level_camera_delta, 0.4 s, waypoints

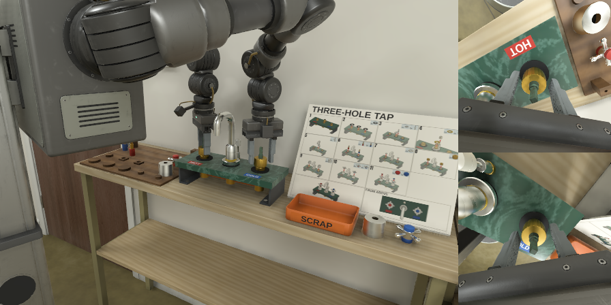R 100 326 927, 0 100 0, 97 0 25, 51. L -78 327 1029, 0 100 0, -36 0 93, 51. Base. Camera 434, 0 31 95, 100 -1 0

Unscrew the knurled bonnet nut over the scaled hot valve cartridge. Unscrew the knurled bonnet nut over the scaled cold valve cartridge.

R499500501500562500500 L500500500500562500500 B500500500
